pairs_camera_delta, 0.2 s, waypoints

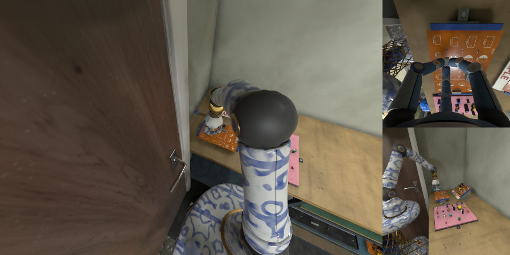R 109 23 735, 0 58 82, 82 -46 33, 6, tips 0 -12 147, 11 7 147, -8 4 146. Base. Camera 677, 0 -59 -81

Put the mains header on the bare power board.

position x=-40 y=+3 z=+6 rotation rx=+0.0 ry=-0.3 rz=+0.2 grip=-6 thumb thumb_x=+0 thumb_y=+5 thumb_z=-2 index index_x=-6 index_y=-5 index_z=-3 middle middle_x=+4 middle_y=-2 middle_z=-2 | base forward=+0 left=+0 turn_left=+0.0
